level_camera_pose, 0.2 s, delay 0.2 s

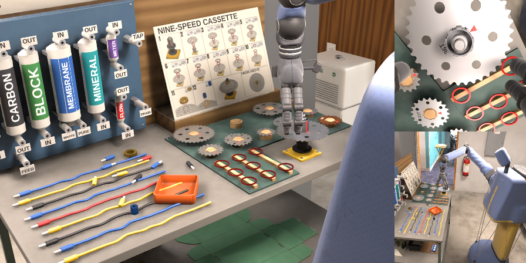R 232 580 1367, 1 100 -1, -5 -1 -100, 123, tips 0 -75 177, 15 71 178, -15 71 178. Camera 1521, -2 41 91, 100 5 0
R558645592501600499495499400123t500500500i500500500m500500500

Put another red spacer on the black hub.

R548647591500600500470500405097t500511500i500483500m500482500
